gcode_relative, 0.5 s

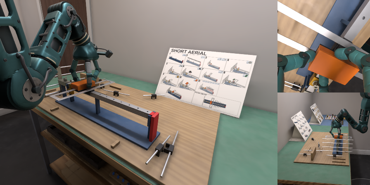R 347 107 132, -2 0 -100, -100 -2 2, 41, tips 0 -25 150, 26 15 151, -28 16 151. Base. Camera 20 -361 315, 77 51 -38, 56 -82 5

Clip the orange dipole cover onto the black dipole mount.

G91 G1 X0.1 Y-0.9 Z1.0 A0.0 B0.0 C0.0 S52.4
M100 (thumb) 0.0 -24.2 8.0
M100 (index) 28.6 16.2 12.7
M100 (middle) -28.5 16.5 11.8
